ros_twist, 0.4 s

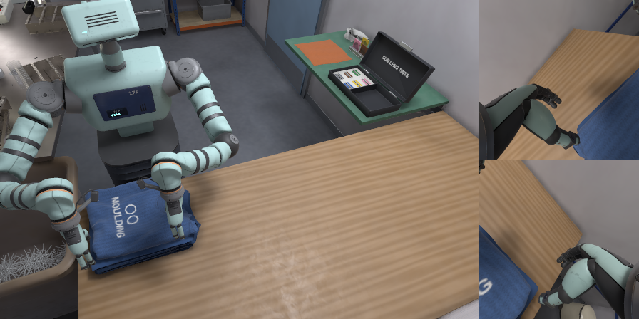R 545 -184 182, -20 -1 -98, 98 2 -20, 61, tips 12 3 104, 17 76 105, 4 76 105. L 545 61 182, -20 1 -98, -98 2 20, 61, tips 13 -2 104, 18 -76 105, 3 -76 105. Base. Camera 1013 66 985, -61 25 -75, 35 94 3

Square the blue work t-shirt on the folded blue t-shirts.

right_twist: {linear: {x: -0.003, y: 0.027, z: -0.041}, angular: {x: 0.00, y: 0.39, z: 0.04}}
right_gripper: {position: 0.061}
right_thumb: {thumb_x: 0.000, thumb_y: 0.000, thumb_z: 0.000}
right_index: {index_x: 0.000, index_y: 0.000, index_z: 0.000}
right_middle: {middle_x: 0.000, middle_y: 0.000, middle_z: 0.000}
left_twist: {linear: {x: -0.003, y: -0.022, z: -0.040}, angular: {x: 0.01, y: 0.39, z: -0.03}}
left_gripper: {position: 0.061}
left_thumb: {thumb_x: 0.000, thumb_y: 0.000, thumb_z: 0.000}
left_index: {index_x: 0.000, index_y: 0.000, index_z: 0.000}
left_middle: {middle_x: 0.000, middle_y: 0.000, middle_z: 0.000}
cmd_vel: {linear: {x: 0.000, y: 0.000}, angular: {z: 0.000}}
